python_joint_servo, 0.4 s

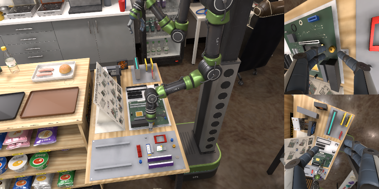R joints 27 -2 142 32 -109 148, 392 -316 405, 0 0 -100, -91 -41 0, 65, tips 0 -42 145, 12 40 146, -12 40 146. L joints 5 -11 87 -18 -71 -105, 367 229 40, -10 -36 -93, 24 90 -38, 30, tips 0 24 146, 12 -23 146, -12 -23 147. Torso joints 828. Base. Camera 487 1142 1068, -6 -75 -65, -99 11 -4
right.servo_j([0.467, -0.030, 2.476, 0.555, -1.903, 2.587])
right.gripper.move(0.065)
right.move_thumb(0.000, -0.042, 0.145)
right.move_index(0.012, 0.040, 0.146)
right.move_middle(-0.012, 0.040, 0.146)
left.servo_j([0.091, -0.187, 1.518, -0.311, -1.236, -1.830])
left.gripper.move(0.030)
left.move_thumb(0.000, 0.024, 0.146)
left.move_index(0.012, -0.023, 0.146)
left.move_middle(-0.012, -0.023, 0.147)
torso.move(0.828)
base.move(0.000, 0.000, 0.000)

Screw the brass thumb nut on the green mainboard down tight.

right.move_index(0.012, 0.041, 0.147)
right.move_middle(-0.012, 0.041, 0.147)
left.servo_j([-0.018, -0.192, 1.512, -0.452, -1.372, -1.465])
left.gripper.move(0.018)
left.move_thumb(0.000, 0.018, 0.146)
left.move_index(0.012, -0.018, 0.146)
left.move_middle(-0.012, -0.016, 0.147)
